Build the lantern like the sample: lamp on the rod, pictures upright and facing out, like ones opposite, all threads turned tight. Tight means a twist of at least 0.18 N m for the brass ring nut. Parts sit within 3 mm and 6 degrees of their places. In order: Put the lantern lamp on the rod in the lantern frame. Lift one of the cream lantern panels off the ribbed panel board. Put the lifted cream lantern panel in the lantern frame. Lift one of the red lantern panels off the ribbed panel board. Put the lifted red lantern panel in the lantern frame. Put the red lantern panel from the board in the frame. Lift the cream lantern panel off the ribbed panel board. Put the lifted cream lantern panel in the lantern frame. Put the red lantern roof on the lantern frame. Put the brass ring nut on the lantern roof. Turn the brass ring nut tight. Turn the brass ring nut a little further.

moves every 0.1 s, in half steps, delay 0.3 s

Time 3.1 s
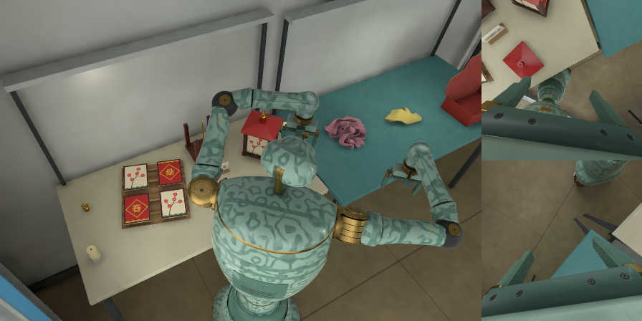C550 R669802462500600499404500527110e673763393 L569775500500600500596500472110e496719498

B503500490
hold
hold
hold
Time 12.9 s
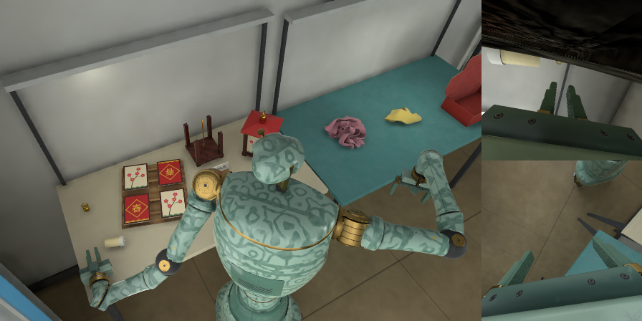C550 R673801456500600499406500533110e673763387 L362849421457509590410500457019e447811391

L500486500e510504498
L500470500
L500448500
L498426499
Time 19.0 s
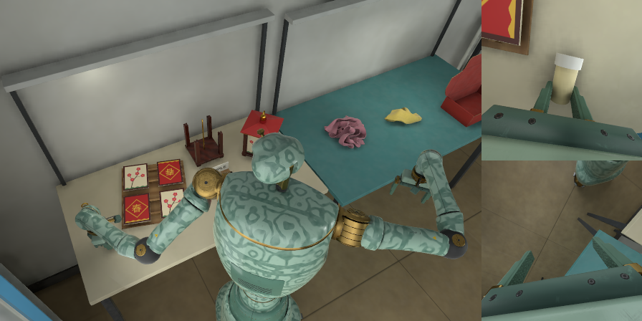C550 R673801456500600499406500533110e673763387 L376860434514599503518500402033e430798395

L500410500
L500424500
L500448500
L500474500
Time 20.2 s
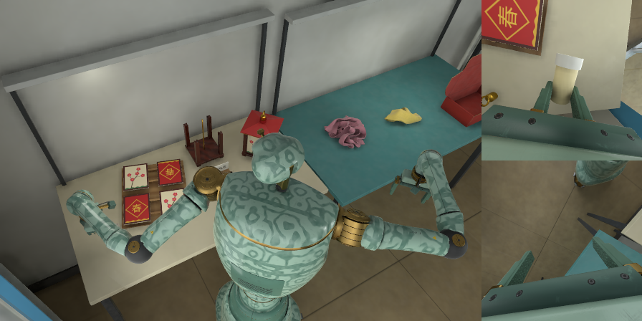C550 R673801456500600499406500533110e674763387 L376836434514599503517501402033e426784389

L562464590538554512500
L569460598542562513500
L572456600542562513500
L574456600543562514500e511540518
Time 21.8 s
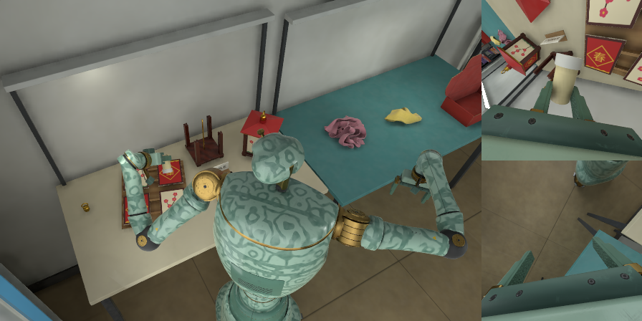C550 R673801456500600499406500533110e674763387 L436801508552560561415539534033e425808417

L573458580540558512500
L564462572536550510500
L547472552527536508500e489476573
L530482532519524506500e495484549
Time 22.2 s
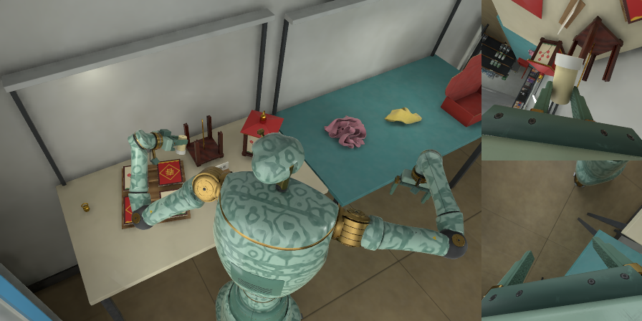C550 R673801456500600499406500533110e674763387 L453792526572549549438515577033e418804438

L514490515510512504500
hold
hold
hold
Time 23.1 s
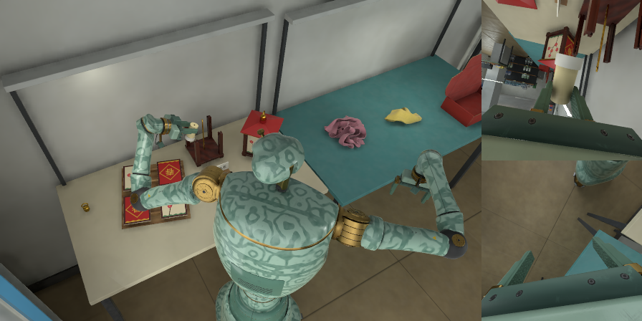C550 R673801456500600499406500533110e674763387 L461788536580544542454500589033e417800451

L517498581514498475500
L517500581514498475500e541522560
L515500574513496477500e545522558
L511506557512496481500
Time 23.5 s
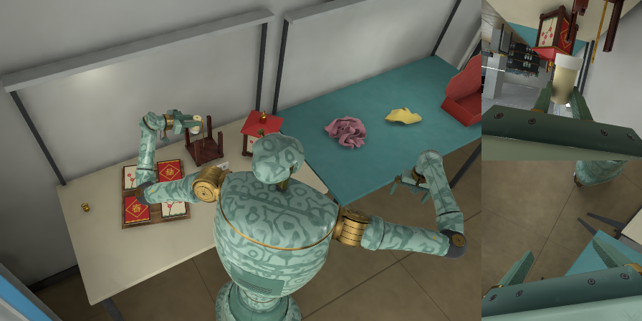C550 R673801456500600499406500533110e674763387 L464788548585530544454500589033e420802458

L508510536508498488500
L504514517
L500516506
L498516499
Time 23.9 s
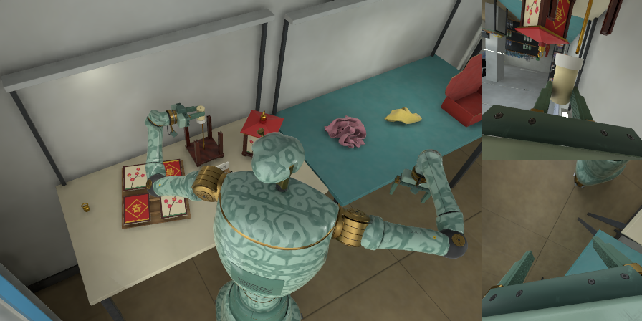C550 R673801456500600499406500533110e673763387 L467788563588512547453500588033e428806470

L498512499
L500508500
L500506500
hold
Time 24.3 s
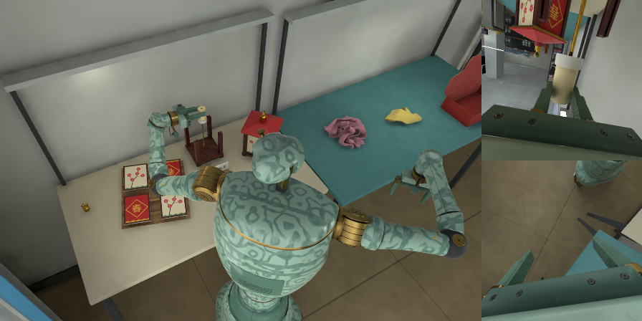C550 R673801456500600499406500533110e673763387 L468792566588509547453500588033e430807471

hold
hold
L500506497
L500518497
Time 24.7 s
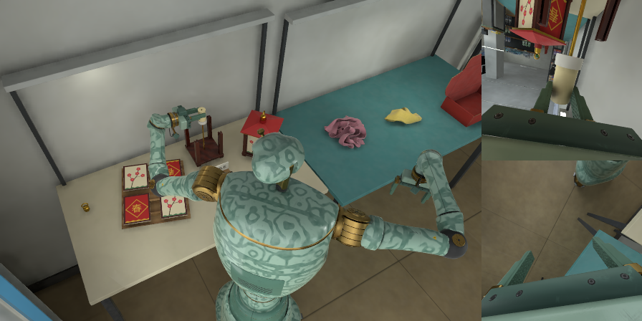C550 R673801456500600499406500533110e673763387 L468793566588509547453500588033e430807471

L500534500
L500548500
L501562498
L500570497
L498574499
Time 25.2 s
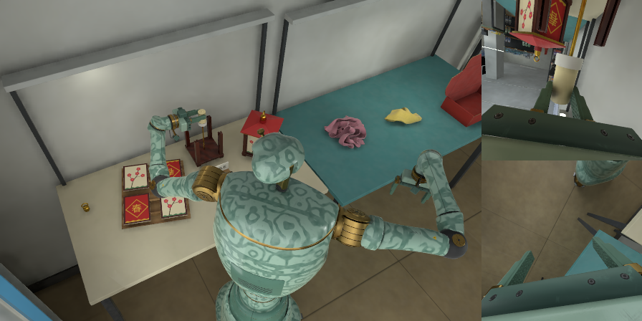C550 R673801456500600499406500533110e673763387 L468797566588509547453500588033e431808470

L500574500
L501574498
L501574498e522516506
L500576497
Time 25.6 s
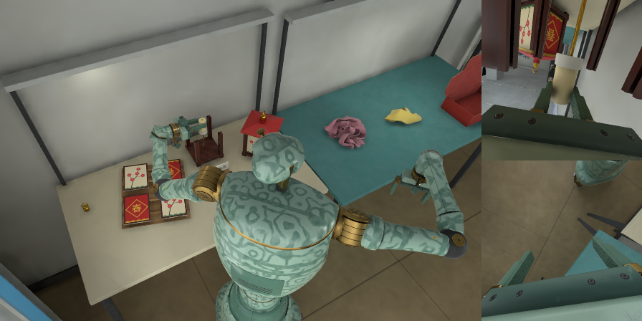C550 R673801456500600499406500533110e673763387 L468814566588508547453500588033e435812469

L501574498
L500568497
L498558499
L500544500
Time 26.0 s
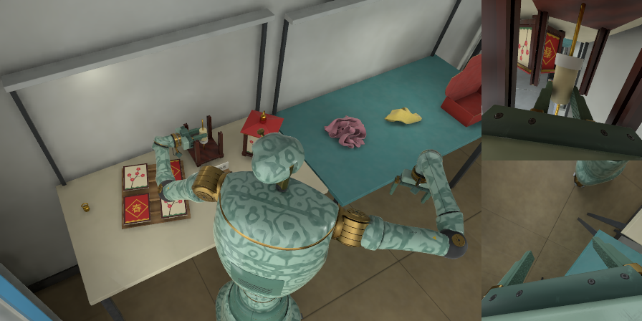C550 R673801456500600499406500533110e673763387 L468830566588508547452499588033e439815471

L500528500
L498516499
L498510499
hold
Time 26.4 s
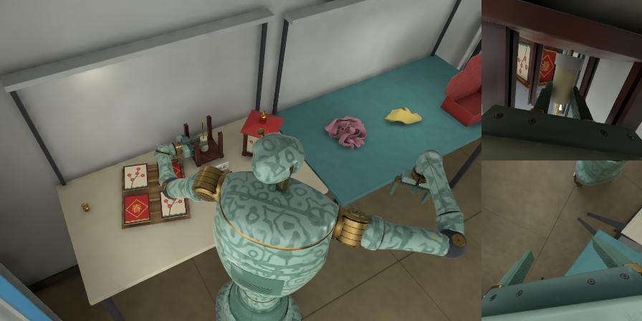C550 R673801456500600499406500533110e673763387 L468841566588508547452500588033e441815474

hold
hold
L500510500499500502521
hold
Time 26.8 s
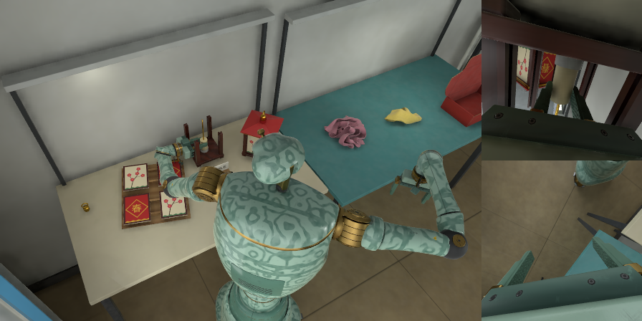C550 R673801456500600499406500533110e673763387 L468842566588508547452499588033e442815475

L500506500
hold
hold
hold
hold
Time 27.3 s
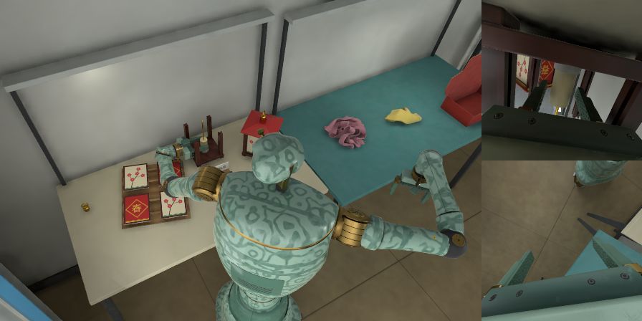C550 R673801456500600499406500533110e673763387 L468843566588508547453500588054e442815475

L493500496
L482498490
L465494480
L450490469
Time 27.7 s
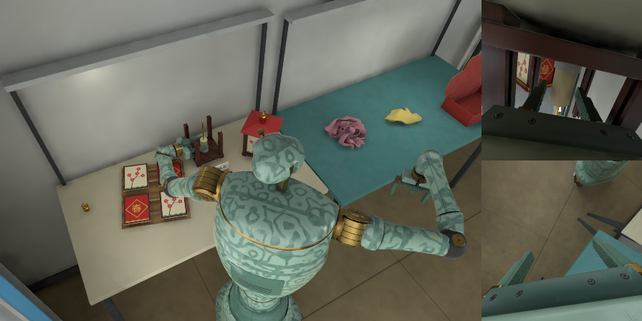C550 R673801456500600499406500533110e674763387 L468843566588509547452499588054e442815475

L434484460
L423474454500502497500
L434460445501504490500
L456444438502506480500e472496454
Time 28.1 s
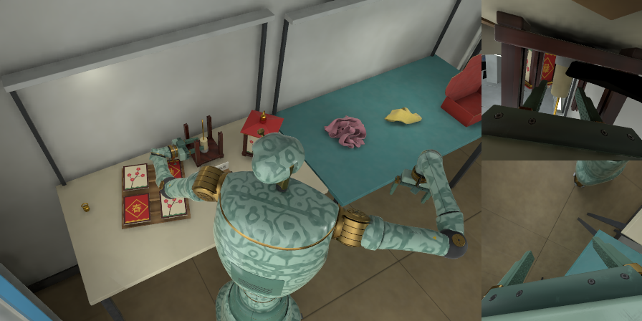C550 R673801456500600499406500533110e674763387 L461842562588509548452499588054e438814472

L490426430502510464500e485514441
L519412424503514454500e500528433
L534406418504518447500
L543402418503518442500
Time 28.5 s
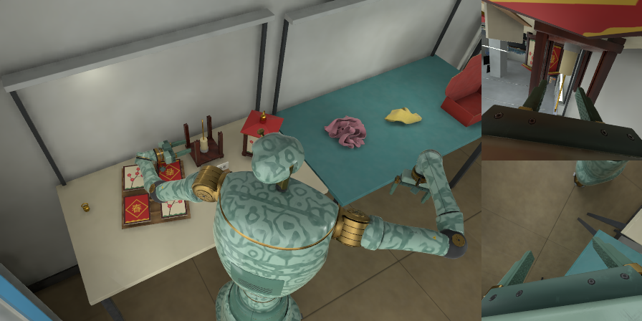C550 R673801456500600499406500533110e673763387 L447834551589503546454503589054e430811464

L552410426495516442500
L564420436485514444500
L582442458468512448500
L601464477450512454500
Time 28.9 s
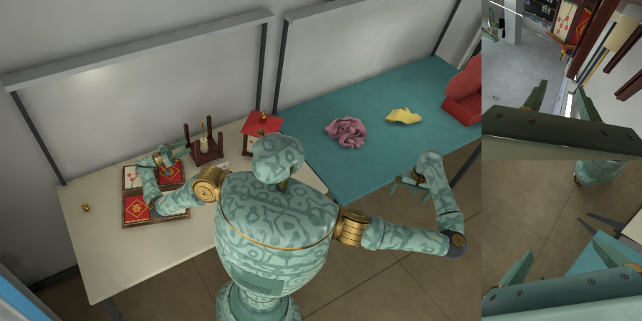C550 R673801456500600499406500533110e673763387 L454813532587466535469518593054e434820445

L613478493438512456500
L619484498431512458500
L622492498430512462500
L623498496431516466500
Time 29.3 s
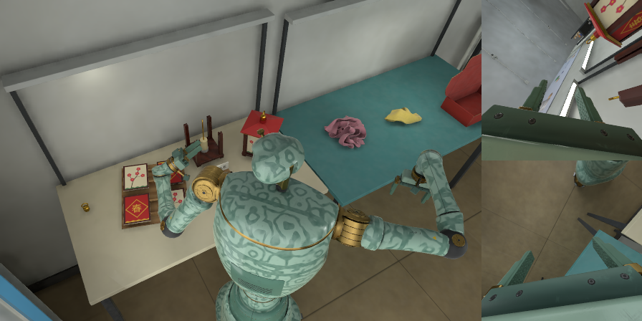C550 R673801456500600499406500533110e674763387 L472802525576449541488551585054e449829430

L626504493433520470500
L626508490436522473500
L625510488437524474500
L628512485438528477500
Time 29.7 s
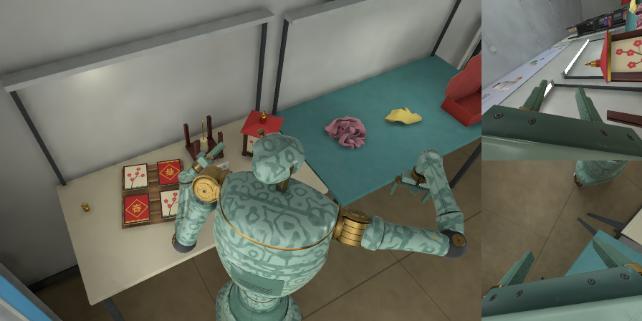C550 R673801456500600499406500533110e674763387 L494801524569454556510583555054e456830421

L626512481442528481500
L626514475448526486500
L619518461464524498500
L613524447479522511500
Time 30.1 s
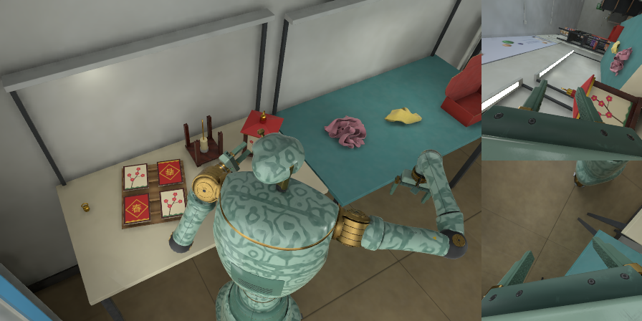C550 R673801456500600499406500533110e674763387 L521803522573469561532594509054e451829423

L605530435494520524500
L600536428505520534500
L600538426512522537500
L600538426512522537500
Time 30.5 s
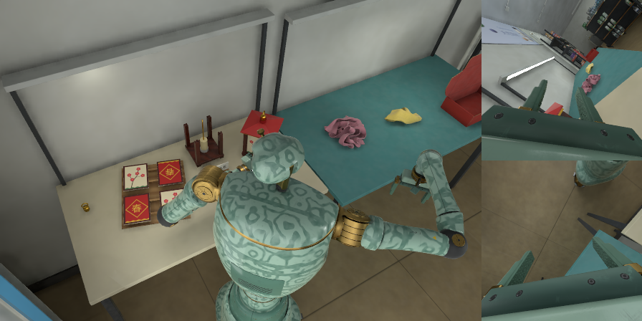C550 R673801456500600499406500533110e674763387 L550807512584485553531592476054e437820458

L601536424512522537500
L600534423511524536500e597496580
L597532426512522535500e604494570
L588530433512520532500e603494553
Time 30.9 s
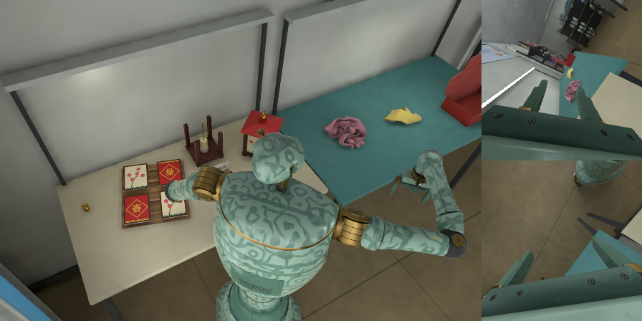C550 R673801456500600499406500533110e673763387 L571815496592503540505598481054e450818478

L563522449509516524500e582496534
L539514468505510515500e554496521
L519506485
L505500494500502503500
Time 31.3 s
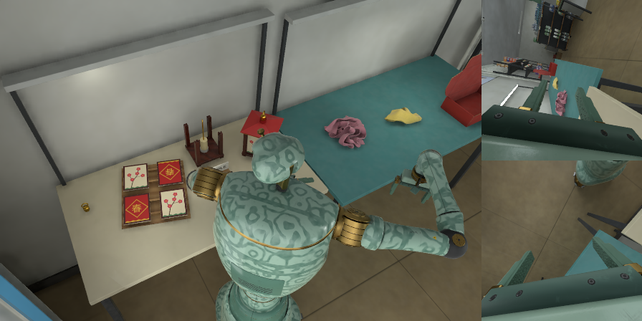C550 R673801456500600499406500533110e673763387 L590822482594522528480598491054e470818488

hold
hold
L500498500
B499501506
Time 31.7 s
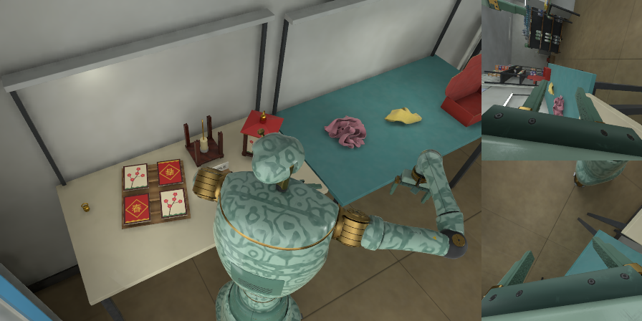C550 R673801456500600499406500533110e673763387 L593823479593526525475597493054e474818489

B498502516
B497502529
B496503540
B494505551
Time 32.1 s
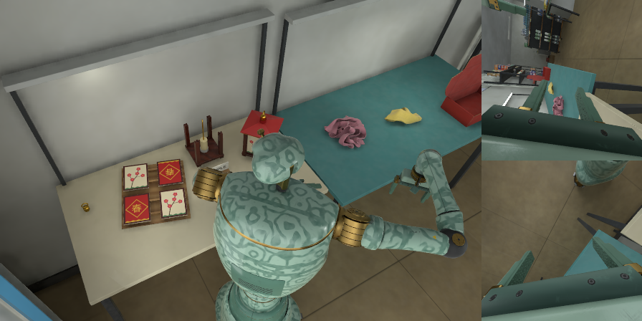C550 R672802458500600499405500532110e673763387 L592823479593526526475597493054e473817489

B493506559
B492506567
B492506573
B491507578
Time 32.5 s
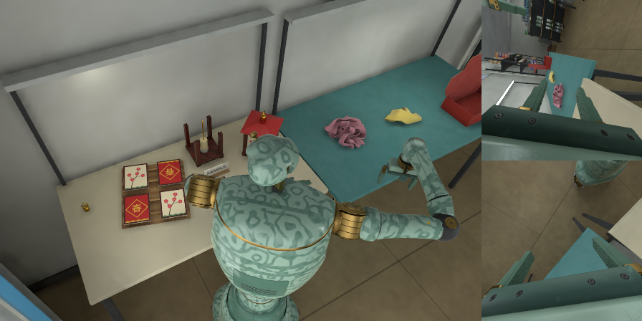C550 R662802473500600499402500520110e673763402 L580823485589526538476597490054e462817480

B491507580
B491507580
B491507578
B491507572
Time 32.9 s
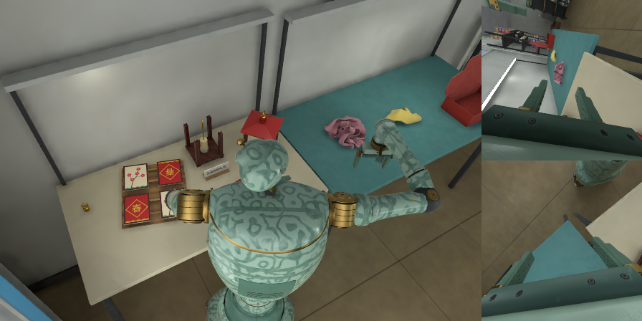C550 R638802499500600499400500495110e664763435 L555823490577526559480597484054e441817455

B492506566
B493506559
B495505550
B496504539
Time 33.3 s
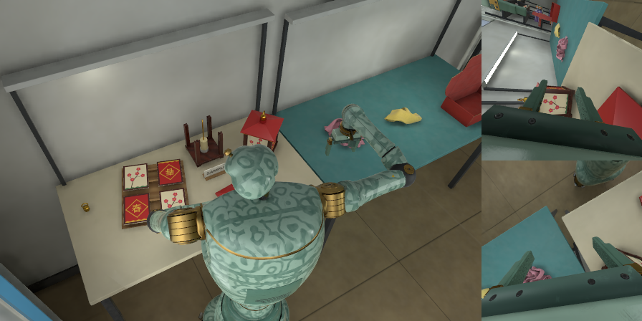C550 R611801517501600499404500474110e651763460 L533823490562526574483597480054e429817430

B497502529
B498501516
B499501508
B501502510
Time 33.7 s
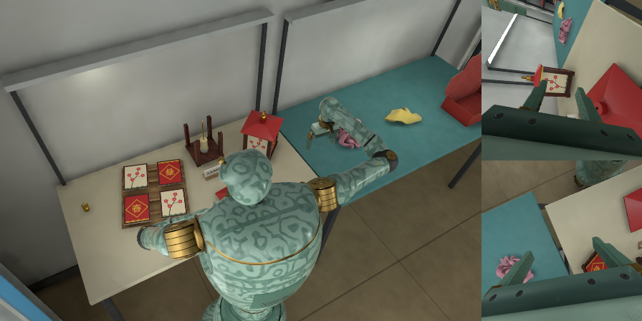C550 R596801523501600499407500463110e643763471 L521823488554526580486597478054e425817418

B502502520
B503503532
B505505544
B506506553
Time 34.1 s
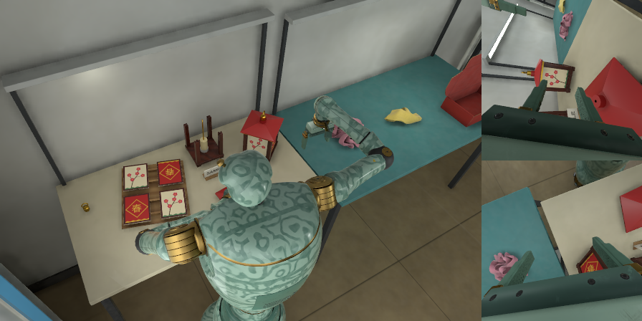C550 R591801526501600499409500459110e639763475 L517823487550526582486597478054e424817414

B506507562
B506508569
B507509576
B507510579
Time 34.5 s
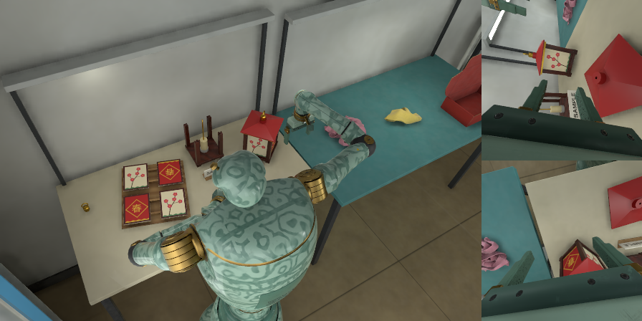C550 R569801534501600499415500447110e626763489 L502823486539526588490597476054e420817402

B508510579
B508509579
B507509576
B506509572
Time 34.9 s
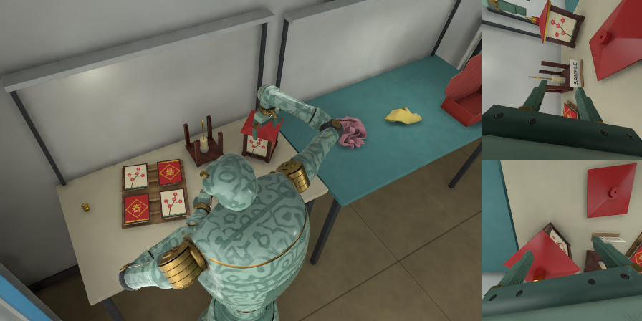C550 R527801542501600499431500427110e591763514 L474823479515526595496597474054e416817374

B506508566
B506506558
B505505550
B504504538
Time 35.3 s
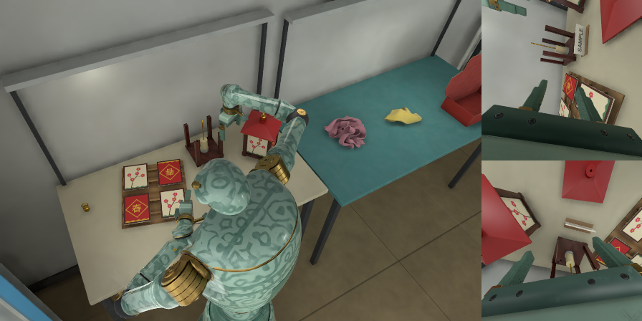C550 R495801541501600500446500416110e567763524 L455823468497526597501597474054e417817357

B503503527
B501502514
hold
hold
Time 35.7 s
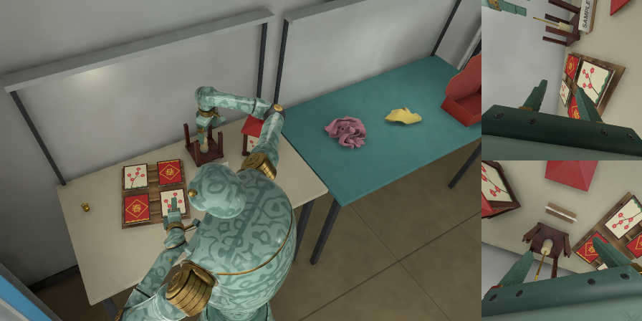C550 R472801536501600500459500409110e541763530 L442823459483526595505597475054e421817341

hold
hold
hold
hold
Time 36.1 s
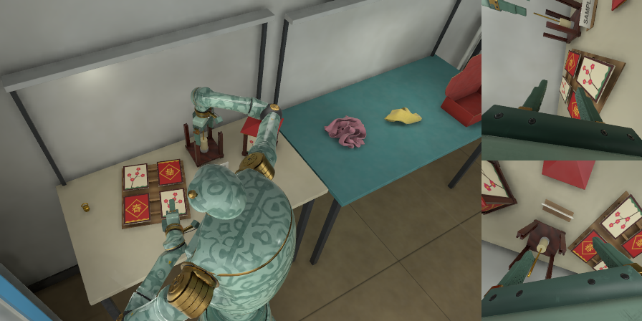C550 R471801536501600500459500409110e540763530 L442823458483526595505597475054e422817340

E498499
E486498
E462495
E430491
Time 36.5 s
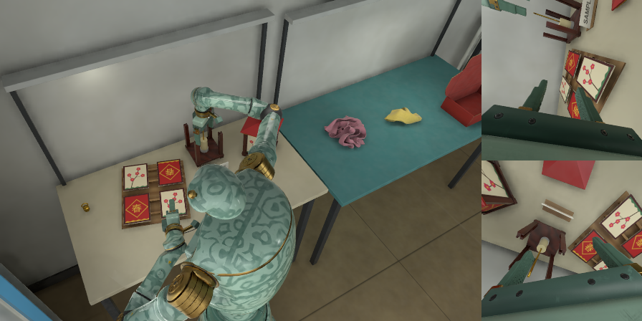C550 R471801536501600500459500409110e540763530 L442823458483526595505597475054e422817340

E399487
E372484
E353481
E342480
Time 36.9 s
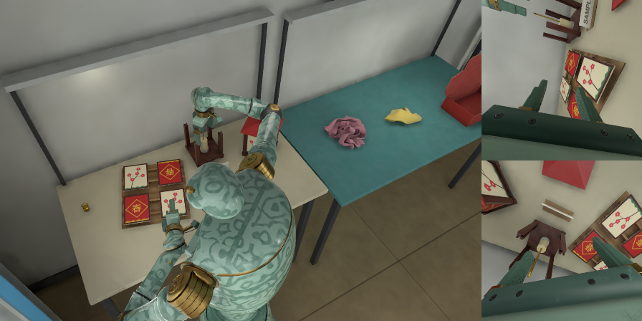C550 R471801536501600500459500409110e540763530 L442823458483526595505597475054e422817340

E342479
E351481
E369483
E396487
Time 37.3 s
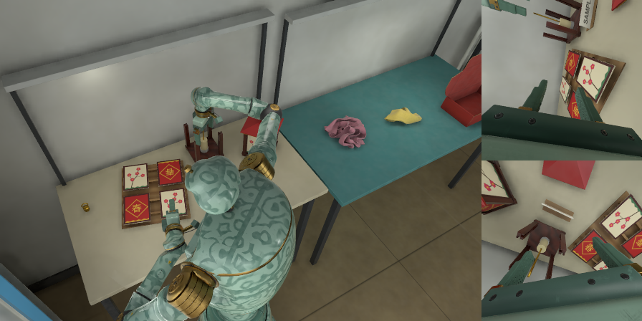C550 R471801536501600500459500409110e540763530 L442823458483526595505597475054e422817340

E429491
hold
hold
hold
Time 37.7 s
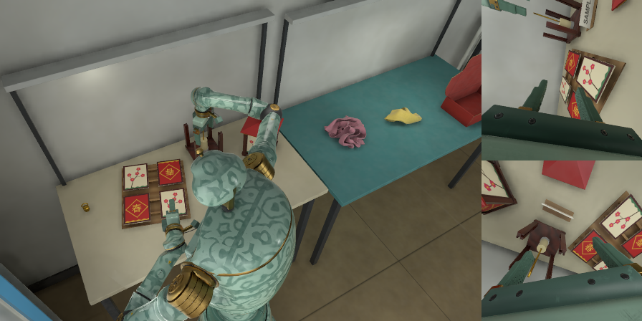C550 R471801536501600500459500409110e540763530 L442823458483526595505597475054e422817340

hold
hold
hold
hold
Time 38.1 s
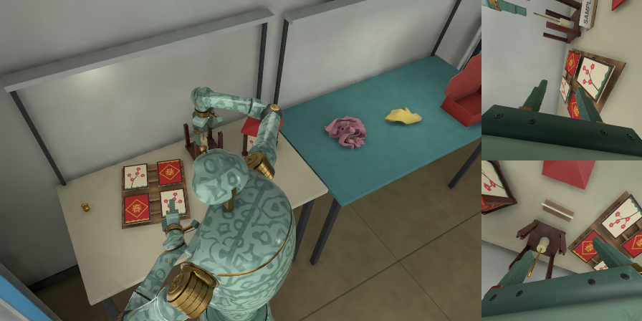C550 R471801536501600500459500409110e540763530 L442823458483526595505597475054e422817340

L500514497500500500510
L503530494
L504550490500498500500
L503562489
L503554489
L503540491
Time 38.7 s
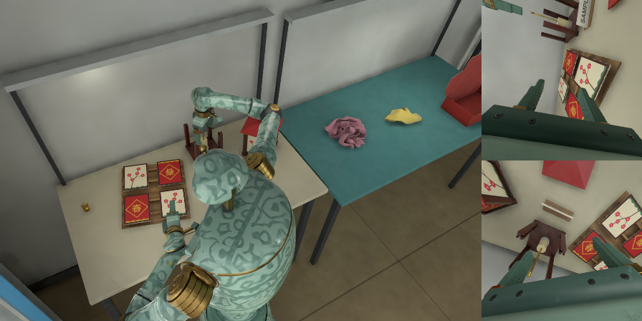C550 R471801536501600500459500409110e540763530 L442829457482526595505597475064e424820338

L501520496
L501506499
hold
hold
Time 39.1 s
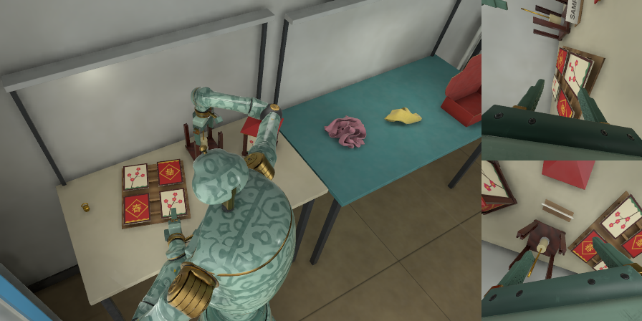C550 R471801536501600500459500409110e540763530 L442838455482526595505597475064e429822335

hold
hold
hold
L500498500
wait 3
L499508507
L496518516
L493530527
L491540535
